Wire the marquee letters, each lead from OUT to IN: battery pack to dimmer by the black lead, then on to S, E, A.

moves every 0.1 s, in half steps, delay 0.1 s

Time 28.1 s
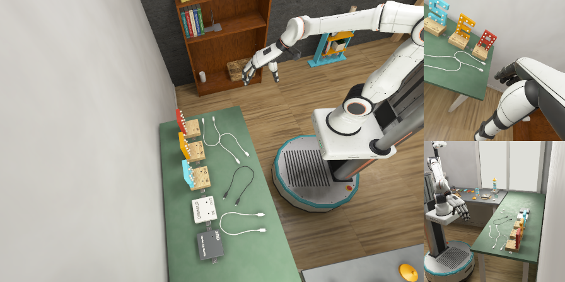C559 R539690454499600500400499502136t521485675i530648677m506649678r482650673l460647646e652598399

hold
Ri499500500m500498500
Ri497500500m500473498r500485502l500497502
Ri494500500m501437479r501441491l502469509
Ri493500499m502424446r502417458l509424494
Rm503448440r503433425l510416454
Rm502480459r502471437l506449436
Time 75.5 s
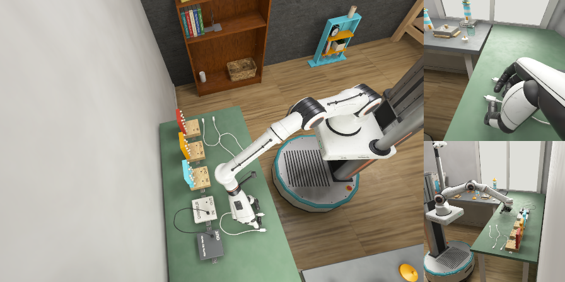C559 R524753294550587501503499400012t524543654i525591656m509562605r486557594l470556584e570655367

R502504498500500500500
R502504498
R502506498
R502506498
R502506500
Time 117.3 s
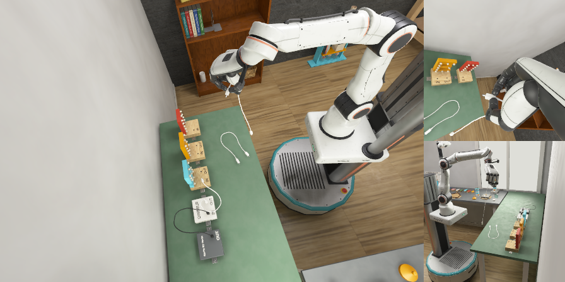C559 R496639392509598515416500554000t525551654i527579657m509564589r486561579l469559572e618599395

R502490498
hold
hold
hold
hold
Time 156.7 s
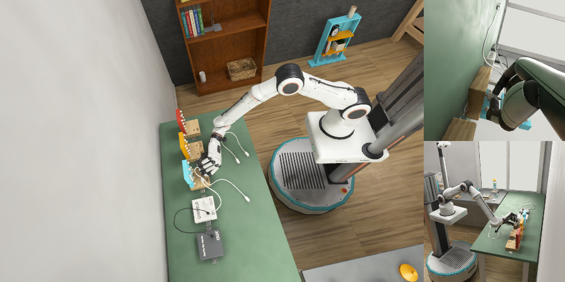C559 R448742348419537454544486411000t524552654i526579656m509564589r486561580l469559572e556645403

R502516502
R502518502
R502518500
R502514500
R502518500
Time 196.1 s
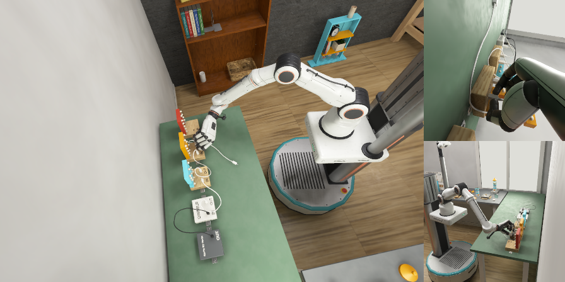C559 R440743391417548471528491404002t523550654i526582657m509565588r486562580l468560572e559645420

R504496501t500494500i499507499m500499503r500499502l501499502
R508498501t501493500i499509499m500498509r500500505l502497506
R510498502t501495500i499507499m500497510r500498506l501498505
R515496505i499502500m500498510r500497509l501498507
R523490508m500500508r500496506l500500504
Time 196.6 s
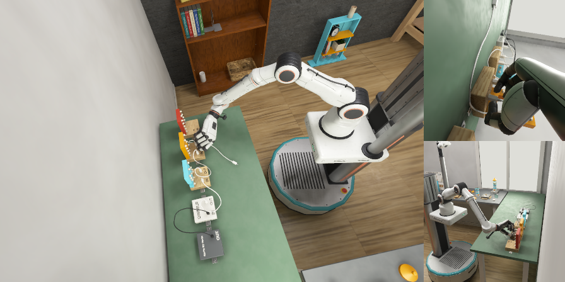C559 R442743391417548471528491404012t524543654i525591656m509561599r486559587l469557579e560644420

R532480512r500498505
R542472514r500500503l501500502
R554458514497504491500m499500502r500500503
R567450512496508479500
R569454500493510462500l500499501
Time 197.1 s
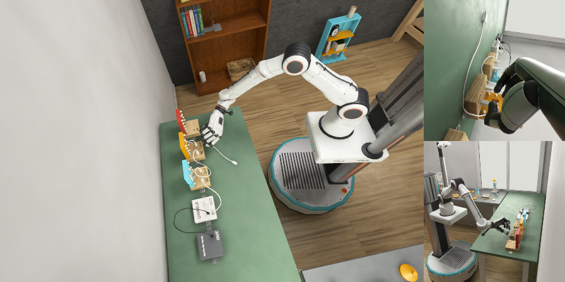C559 R457734395421555474522486404012t524542654i525591656m509561605r486557594l470557583e569631421

R565468487491512448500l500499501
R559480478490514441500l500499501
R554488471493516440500l501500501
R551496467495516440500l501500501
R548500462494516442500
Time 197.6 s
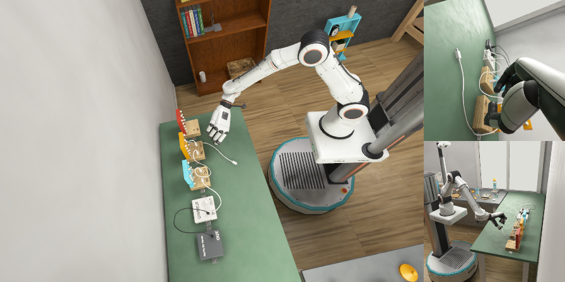C559 R473732389452585477500474403012t524543654i525591656m509561605r486557594l470556584e577621415

R546504460494516442500
R544506459496516442500
R542512459496518442500
R542516459496520442500
R540522458498520443500
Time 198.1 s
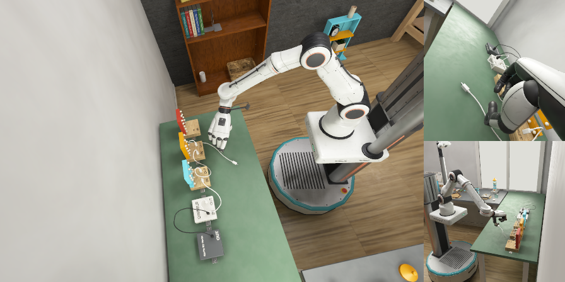C559 R487736378499597477470478407012t524543654i525591656m509561605r486557594l470556585e575622410

R538526460500520445500
R531530465501520449500
R526532470500518455500
R516534479500516465500
R511536484499514473500
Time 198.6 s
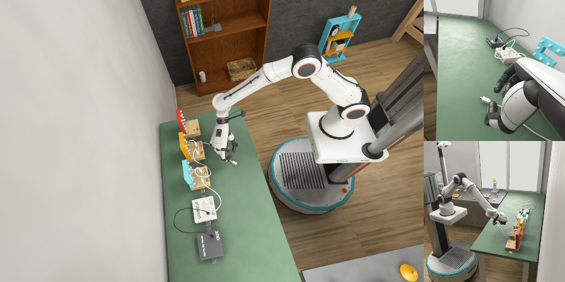C559 R496744369538589474449497414012t524543654i525591656m509561605r486557594l470556585e567629407

R506532489499510486500
R501528494
R498518498
R498510500
R500504500
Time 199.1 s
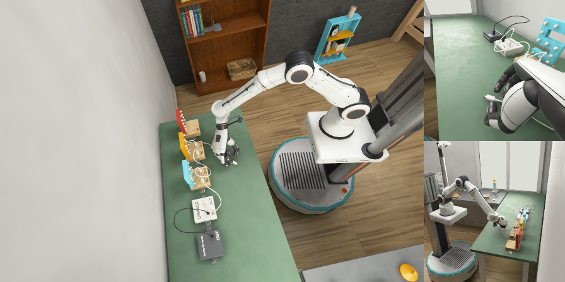C559 R496751367543586472445500417012t524543654i525591656m509561605r486557594l470556585e564634407

hold
hold
hold
R502498500500498502500
R502500498
R503502496
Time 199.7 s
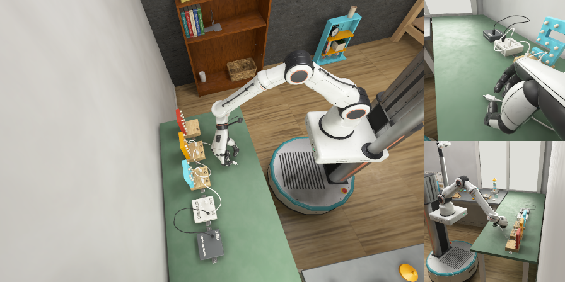C559 R496751367542586472445500416012t524543654i525591656m509561605r486557594l470556585e564634407

R503504494
R503504494
R505504495502500502500
R503504494
R503504496
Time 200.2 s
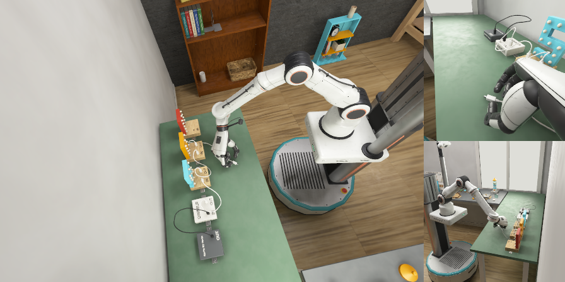C559 R497753365541587473446500416012t524543654i525591656m509561605r486557594l470556585e564634406

R500506498
R500506498
R498506498
R500506498
R502506500
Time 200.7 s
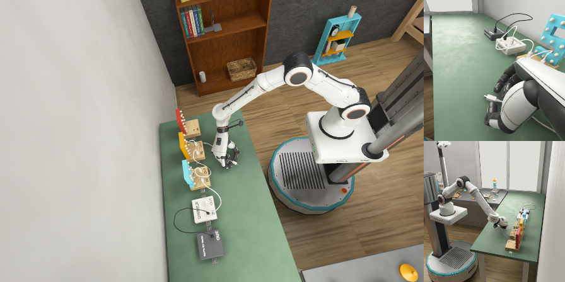C559 R496755364541587473446500416012t524543654i525591656m509561605r486557594l470556585e563635406

R502506500
R502506500
R502508500
R502508500
R502498500
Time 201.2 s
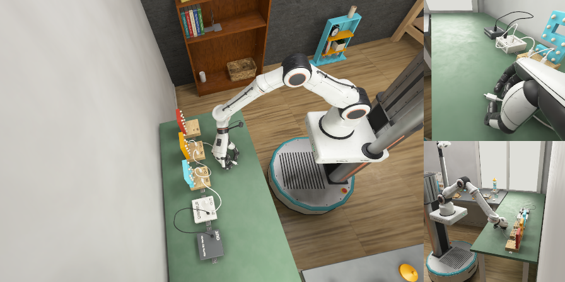C559 R496757364541587473446500416012t524542654i525590656m509561605r486557594l470556585e562636406

Rt500500501
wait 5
R502500502
Rt500503500i500497500
Rt500505500i501495500
hold
Rt500503500i501495500
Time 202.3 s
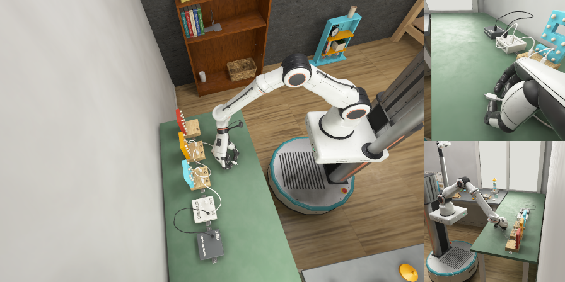C559 R497757364541587473446500416006t525547654i525587657m508561605r486557594l470556585e562636406

Ri500495500
Rt499502500i500495500
Rt499503500i500495500
Rt499504500i500495500
Rt500504500i501495500
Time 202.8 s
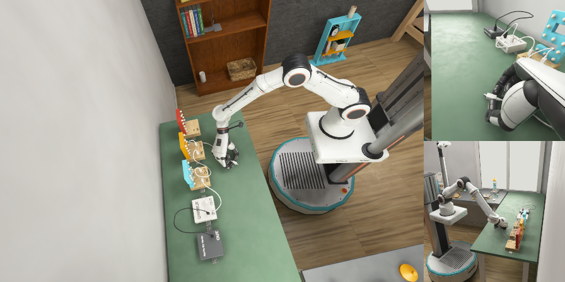C559 R497757364541587473446500416001t525549655i526581657m508561605r486557594l470556585e562636406

Rt500501499i500498498m500500499r500500499l500500499
Rt501504498i501495497m500500496r500500496l500500497
Rt501506496i501493495m500500495l501500496
Rt501504498i501496498m500500495r500500496l501501496
Rt500501499i500498499m500500495r500500496l501501496
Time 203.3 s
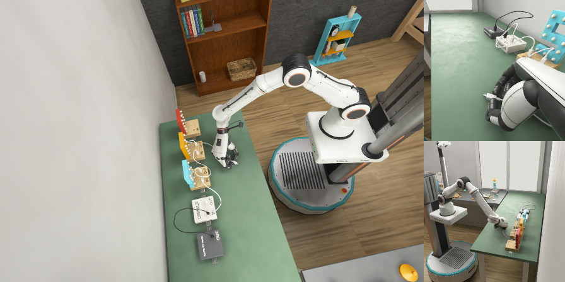C559 R497757364541587473446500416000t525551654i526579656m509562601r486557590l470556581e562636406

Rm500500496r500500496
Rm500500496r500501496l500501497
Rt500503500i500497499m500501496r500501497l500501497
Rt500504499l500501498
R502494500t500507498i501494497m500501498r499502498
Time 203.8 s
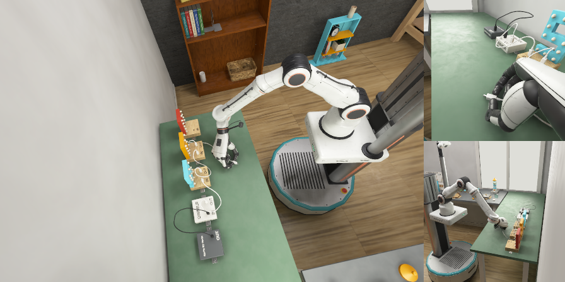C559 R497757364541587473446500416000t525550654i526580657m509562594r486558584l470558576e562636406

R502488500t501509497i502492496m500501498r499501498l500501498
R500478502500498502500i502491496m500501497r499501497
R497470506499496506500r500501497l500501498
R488460512499492514500m500500498r500502498
R478454520500486524500r500502498
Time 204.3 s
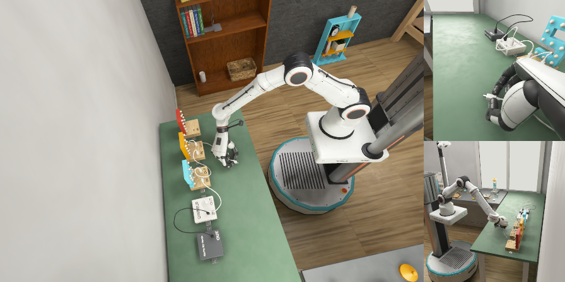C559 R496752365539588474447498415000t524551654i527579657m509564590r486559581l469559573e564633406

R464448532500482535500
R451450546500480543500t501509496i501490495l500500499
R438452560499480551500t502511495i502489494
R431458569500480555500t502513494i502487493
R423464576502480555500t502515493i503485491
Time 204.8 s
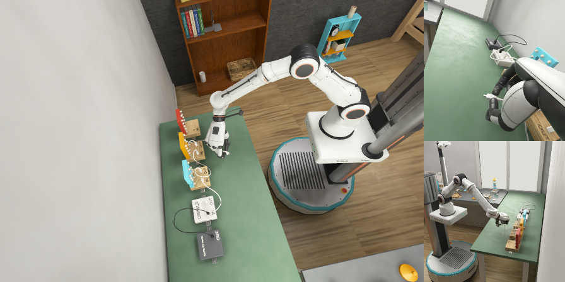C559 R479739379501598478470480407000t524551654i526579657m509563589r486561579l468559572e569628411

R421470579502480555500t502517492i503484490
R423478578502482557500t503518491i504482489
R425480576504482558500
R433484569505484552500
R442490563504488545500
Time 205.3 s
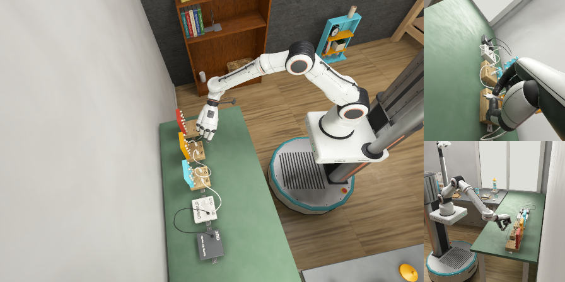C559 R455732399457587478500475403000t524551654i526579657m509563589r486561579l468559572e566634420

R452494552502490543500
R457496545503490539500
R460498542505490538500
R462500540505492538500
R467504537505492538500
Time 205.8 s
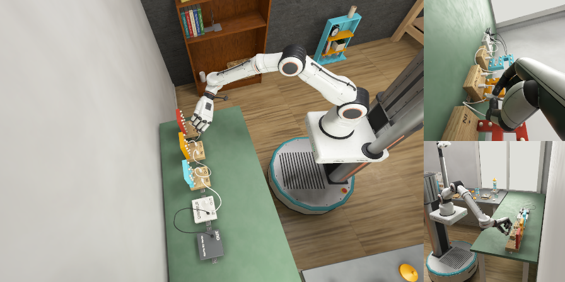C559 R443730411432569475517481403000t524551654i526579657m509563589r486561579l468559572e563643428

R472506532506490536500
R478508522505492529500t503517492i504484490m500501499
R485510516504494523500t503518491i504482489
R492516509503496515500t502516492i500483490
R497520506t503517492i497483490
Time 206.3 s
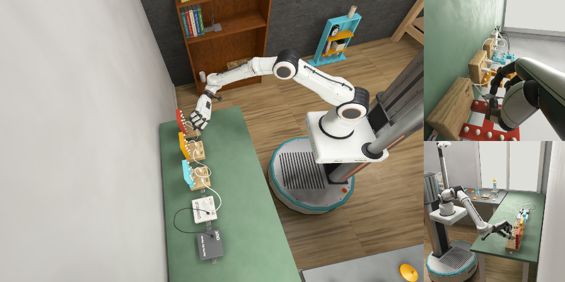C559 R435732418418550471528491404000t525552654i529579657m509564588r486561579l468559572e560651432

R502518500t503513494i502486492r500501499
R502512498t502511495i502489494
Rt502508496i502492495
hold
hold
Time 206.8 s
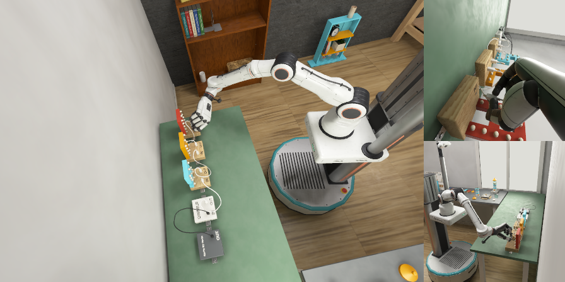C559 R435736418418549471528492404000t525551654i526579657m509564588r486561579l468559572e559653432

hold
hold
hold
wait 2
R502500500
R502506500t502509496i502490495r499500500
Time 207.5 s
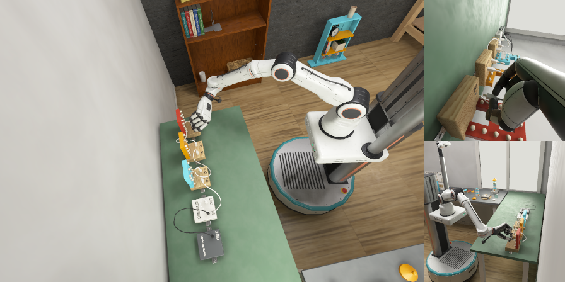C559 R435735418418549472528492404000t525551654i526579656m509564588r486561579l468559572e559653432

R502512500502500502500t502510496
R502516500i501490495
R502516500502502502500
R502514500
R502510500
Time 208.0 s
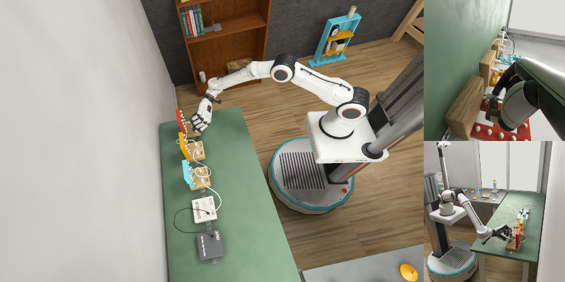C559 R435740418417548473528493404000t525551654i526579657m509564588r485561579l468559572e559655432

R502510500
R502510500
R502510498t502512495i502488494
Rt503514493i503486492m500500501
Rt503517493i503484491
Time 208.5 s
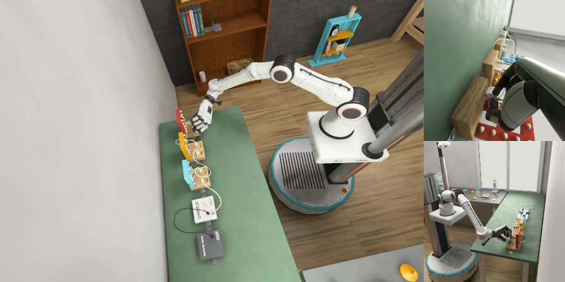C559 R435741418417548473528493404000t525551654i526579657m509564588r485561579l468559572e558656433

Rt504519491i504482489
Rt504522489i505479487
R500506500
R500508502
R500510502
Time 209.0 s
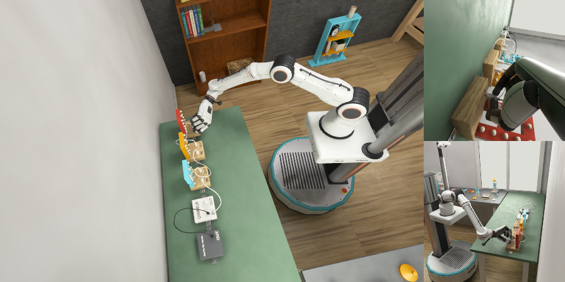C559 R435741419417548473528494404000t525551654i526579657m509564589r485561579l468559572e558656433

R502512500
R502514500
R502518500
R502520500
R502522498
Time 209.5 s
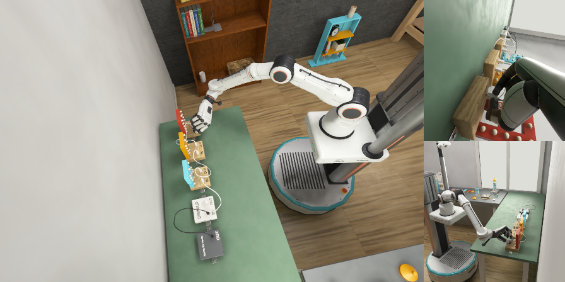C559 R435742419417548473528494404000t524552654i526580657m509564589r485561579l468559572e558657433

R502522498
R502522500
R504522501
hold
hold
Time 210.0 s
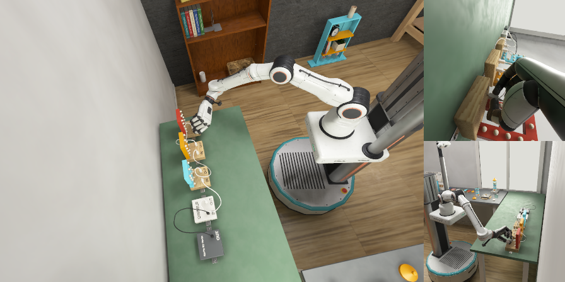C559 R434743419416548473527494404000t522552653i526580657m509564589r485561579l468559572e558658433

hold
R502518498502498500500
R502518498506498501500
R503518496508500501500
R503516496508500501500
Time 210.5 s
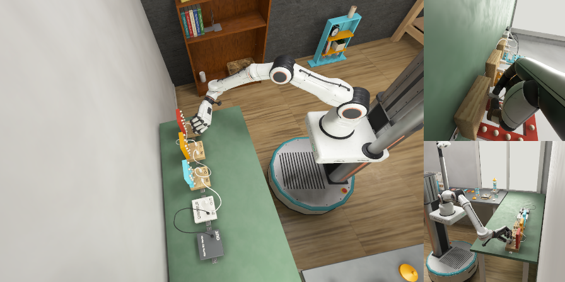C559 R434743418416548474528497404000t522552653i526580656m509564589r485561579l468559572e558656432

R501516496506500501500
R501516496506500501500
hold
hold
hold
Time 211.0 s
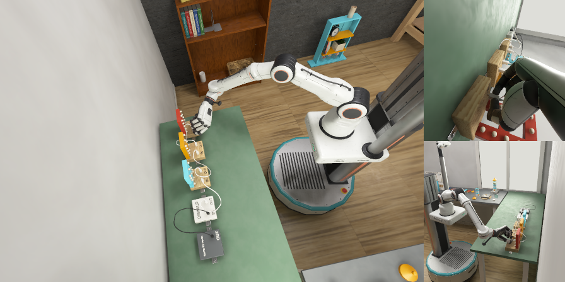C559 R434743418416548476528501404000t522552653i526579656m509564589r485561579l468559572e558654431

R502516498502500500500
R504516499
R504516499504500501500
R506516499
R508516499502498500500
R508516499502498500500
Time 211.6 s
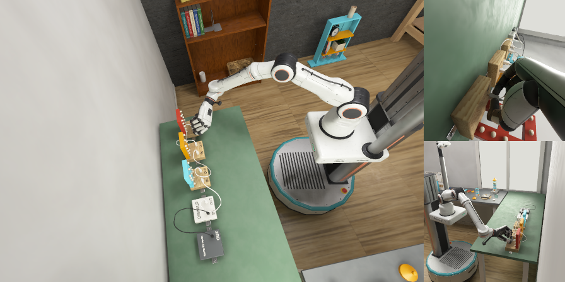C559 R434743418415548478527504404000t522552653i526579656m509564589r485561579l468559572e559653430

R508516499504500501500
R510516500
hold
hold
hold
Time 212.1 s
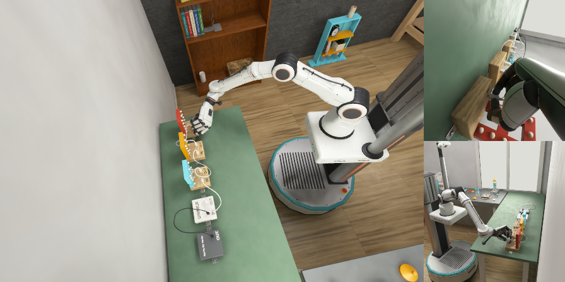C559 R435743418415548479527506404000t522552653i526579656m509564589r485561579l468559572e559651430

hold
hold
hold
hold
hold
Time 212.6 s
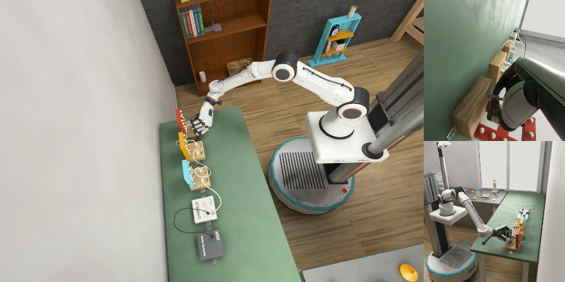C559 R435744418415548479528506404000t522552653i526579656m509564589r485561579l468559572e559651430

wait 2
R504514501498500498500
R502514500496500497500
R502514502494500499500
R500514502494500499500
R500514502494500499500
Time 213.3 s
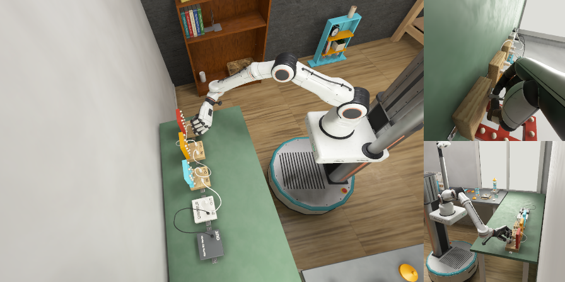C559 R435744418415548477528503404000t522552653i526579656m509564589r485561579l468559572e559654431

R498512502494500499500
R498512502494500497500
R498512502494500497500
R498512502
Rt505520490
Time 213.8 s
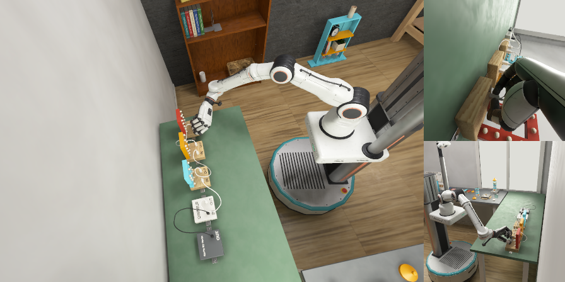C559 R435744418416549475528498404000t522552653i526580656m509564589r485561579l468559572e558656432

hold
hold
R500504500
R502498498t504516493i504483491
R502496498t501505498i501494497
Rt499499500i497500500
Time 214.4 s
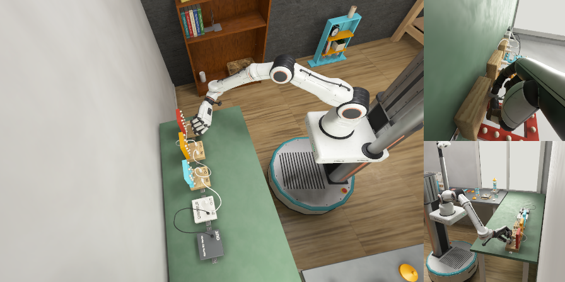C559 R435743418417549475528497404000t524552653i534579657m509564589r485561579l468559572e558655432

Ri493502500
Rt500498500i498502500
R500498500t500498499i499502499
Rt500497499i499503499
Ri499503499
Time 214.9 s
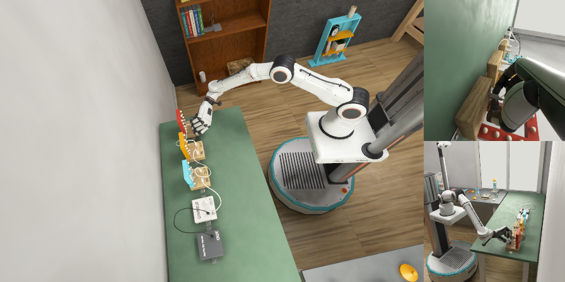C559 R434744418416549475528497404004t522548653i526583656m509564589r485561579l468559572e558656432

Rt501500501i499503500m500499502r500499502l500499502
Rm500499508
Rt502500501m500499508r500497508l501497507
Rm500500509r500498506l501499504
Rt501499501m500500503r501496506l502498507
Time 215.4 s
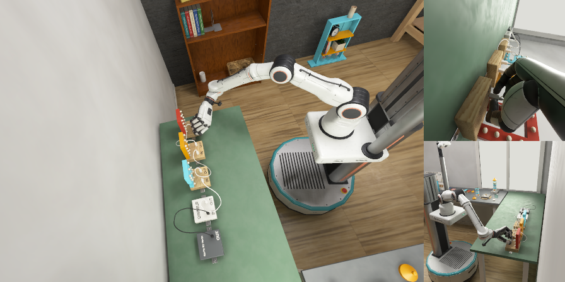C559 R434744418416549475528497404005t524548654i525586656m509563598r485558586l469557578e558656432

Rm500500503r500499507l501499506
Rm500500503r500500506
Rr500501504
R502496500m500500503l501500501
R504492501496500499500m500500503
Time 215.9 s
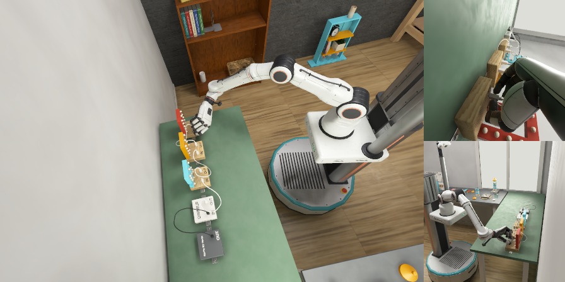C559 R434744418416549475528497404006t524547655i525586656m509563603r486557593l469556584e558656432

R508490501492500499500t500503500i500498500m500499503
Rt500505500i500495500
hold
Rt500504500i500495500
Rt500498500i500495500
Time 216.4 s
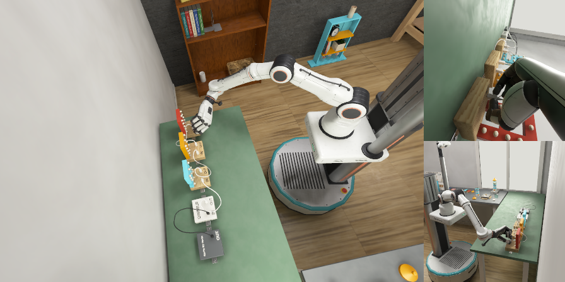C559 R435743418417548473528494404000t524551655i525582657m509561606r486557594l470555584e558656433

Rt501502498i501496498m500500499
Rt502511494i502489493m500500496r500501496l500501497
Rt503521489i504483489m500499495r500500496l501500496
R502498500t503521489i504482489m500500495r500500496l501501496
R502498500t502521490i502480488m500500495r500500496l501501496
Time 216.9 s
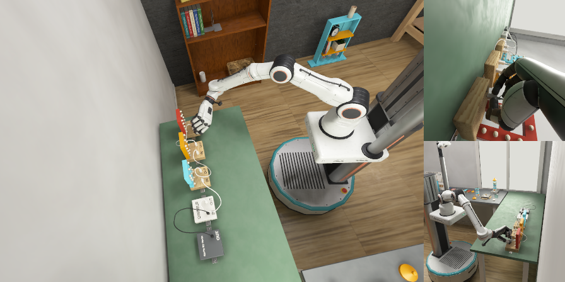C559 R435743418417548473528494404000t525553653i530580656m509561600r486557589l470556580e558656432

Rm500500495r500500496
Rt504521489i504479487m500500496r500501496l500501497
Rm500500496r500501496l500501497
Rm500500496r499501496l500501497
hold
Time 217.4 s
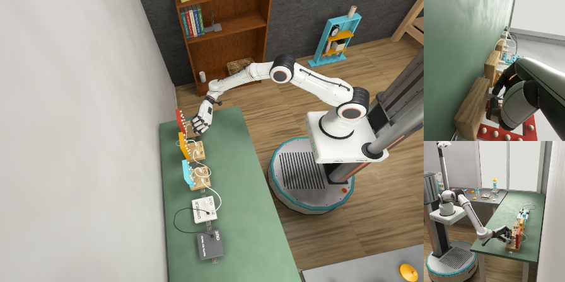C559 R435743418417548473528494404000t525553654i527580657m509561592r486558582l470558575e558656432

R502502500m500501497r499501497l500501497
R502504500
R502508500m500502498r500502498
R502512500
R502514498
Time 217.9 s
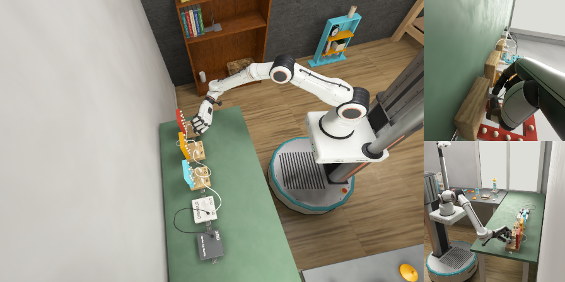C559 R435743418417548473528494404000t524553654i527581657m509563589r486560580l469559572e558656433

hold
hold
R500504498
R500496498
R500494498
hold
